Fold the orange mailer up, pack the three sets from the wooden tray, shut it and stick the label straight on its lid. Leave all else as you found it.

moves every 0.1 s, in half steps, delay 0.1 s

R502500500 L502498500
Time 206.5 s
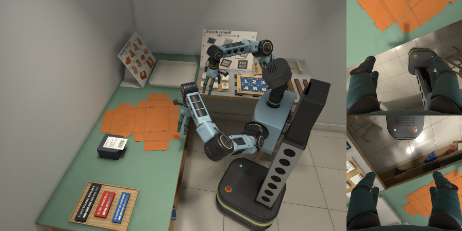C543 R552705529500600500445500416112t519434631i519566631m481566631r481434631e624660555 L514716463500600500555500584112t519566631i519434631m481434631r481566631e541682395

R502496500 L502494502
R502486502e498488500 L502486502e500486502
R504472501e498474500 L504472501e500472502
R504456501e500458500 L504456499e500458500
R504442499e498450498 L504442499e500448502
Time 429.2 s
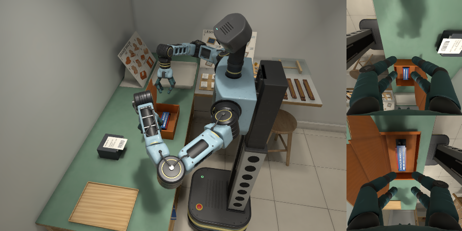C543 R483696510496598480598500482030t519477631i519523632m481523631r481477631e534668575 L469695434504598521402500518029t519523631i519477631m481477631r481523631e494664355

R502498498
hold
hold
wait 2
B497498500
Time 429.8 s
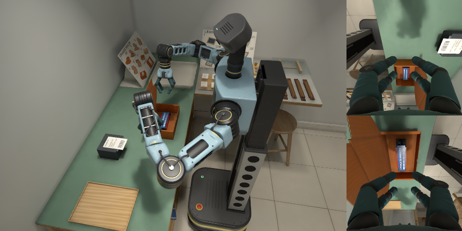C543 R483695510496598480598500482030t519477631i519523632m481523631r481477631e533668575 L469695434504598521402500518029t519523631i519477631m481477631r481523631e494664355

B490490500
L506498501 B480480500
R511498507 B470470500
B462463500
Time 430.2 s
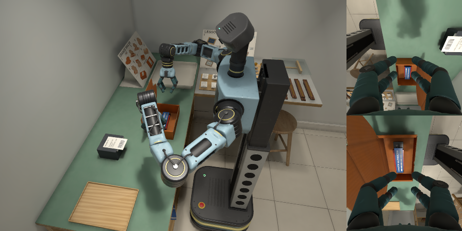C543 R489696513497598480598500482030t519477631i519523632m481523631r481477631e538668578 L475696438504598521402500518029t519523631i519477631m481477631r481523631e499664358

B458459500
B458458500
B461461500
B466466501
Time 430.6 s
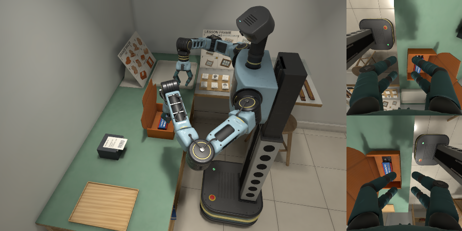C543 R511695529496598479598500482030t519477631i519523632m481523631r481477631e558668591 L497695453504598520402500518029t519523631i519477631m481477631r481523631e519664371

B474474501
B484484500
hold
hold
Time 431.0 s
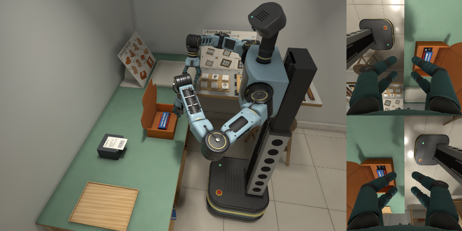C543 R523695537496598479598500482030t519477631i519523632m481523631r481477631e571668601 L509695461503598520402500518029t519523631i519477631m481477631r481523631e532664381

L495502495
hold
hold
hold
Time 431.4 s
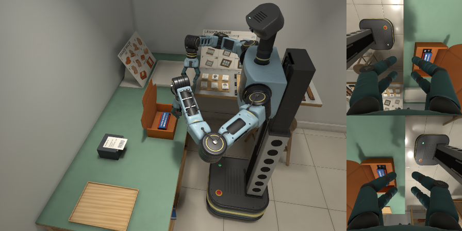C543 R521696536497598480598500482030t519477631i519523632m481523631r481477631e571668601 L507696460504598521402500518029t519523631i519477631m481477631r481523631e532664381

hold
hold
hold
hold
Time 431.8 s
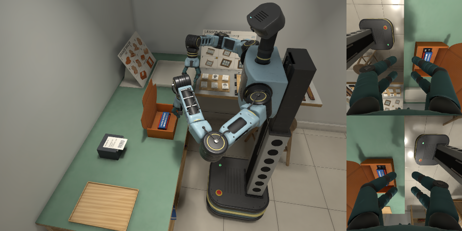C543 R521696536496598480598500482030t519477631i519523632m481523631r481477631e571668601 L508695460504598520402500518029t519523631i519477631m481477631r481523631e532664381

hold
R469498508 L468498504
R433498513 L432496507
R404498519500500498500 L403496511500502498500
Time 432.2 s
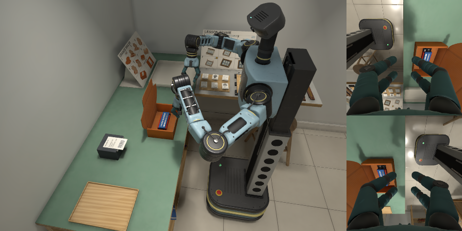C543 R519695537496598479598500482030t519477631i519523632m481523631r481477631e571668600 L506695460504598521402500518029t519523631i519477631m481477631r481523631e532664381

R392498523 L390498511
R392496523 L388498511
R394494523500502500500 L390496511500502500500
R394494523 L392494511
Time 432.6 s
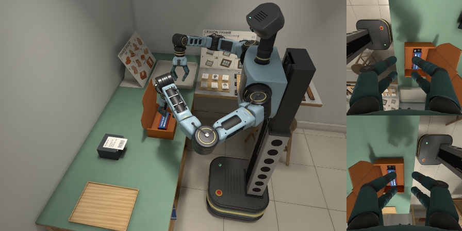C543 R502695540498598479598498483030t519477631i519523632m481523631r481477631e563668595 L488695463506598520402502519029t519523631i519477631m481477631r481523631e526664389

R392494523 L390494511
R390496521 L389496513498500500500
R388496521 L387496514
R390496521502502500500 L389498513500502500500
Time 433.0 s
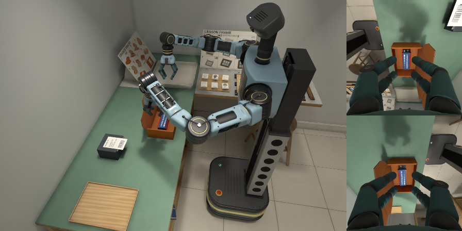C543 R485694544499598478598497482030t519477631i519523632m481523631r481477631e553666587 L471694465507598520402503520029t519523631i519477631m481477631r481523631e520662400

R396502518 L393504515
R414522504 L416524524
R436544487 L444544532
R463542483 L472542528
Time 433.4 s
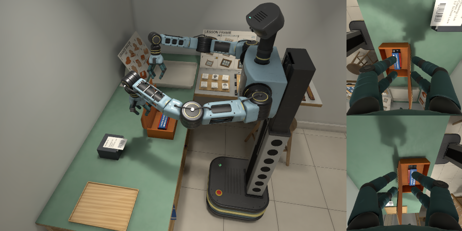C543 R469696546500598478598496481030t519477631i519523632m481523631r481477631e544660573 L454696468509597521402504521029t519523631i519477631m481477631r481523631e515658417

R482526488 L488526518
L497510506498500502500
R502502498500500502500 L502502502
hold
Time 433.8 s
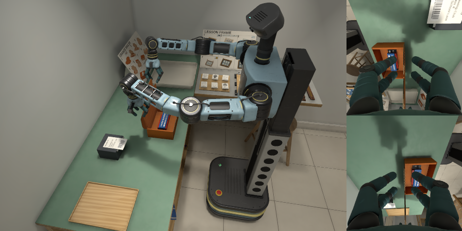C543 R465701544499598479598497481030t519477631i519523632m481523631r481477631e541660567 L451701471508598520402504521029t519523631i519477631m481477631r481523631e515658424

hold
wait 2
L506498499
R506498499
L506498499
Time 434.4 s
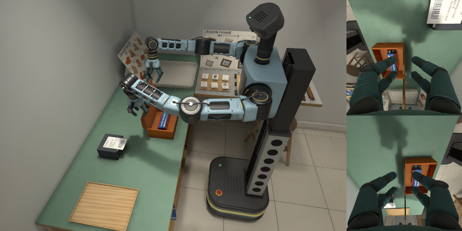C543 R465701544499598479598497481030t519477631i519523632m481523631r481477631e541660567 L451701471508598520402503521029t519523631i519477631m481477631r481523631e515658425

hold
hold
R503512495 L506512501
R503526494 L506526503
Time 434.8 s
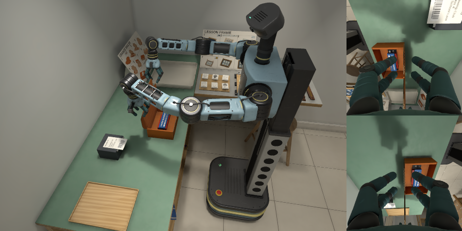C543 R465701544499598479598497481030t519477631i519523632m481523631r481477631e541660567 L452701471508598520402503521029t519523631i519477631m481477631r481523631e515658425

R503538492 L507538505
R503542492 L505542507
R503542490 L505542507
R505540491t500504500i500494499m500495500r500505500 L507540507t500496500i500505500m500505500r500495500e501512506
